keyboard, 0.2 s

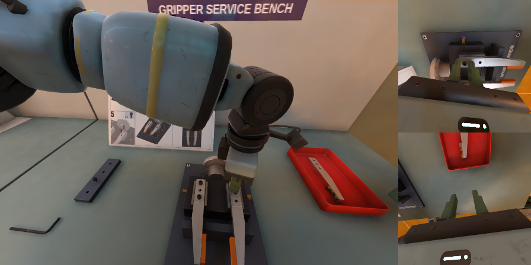R 358 219 129, 1 100 -1, 100 -1 0, 36. L 84 281 199, 1 100 0, -33 0 -94, 18. Base. Head 0 35. Camera 373, 0 57 82, 100 0 0

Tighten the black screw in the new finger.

L> e6
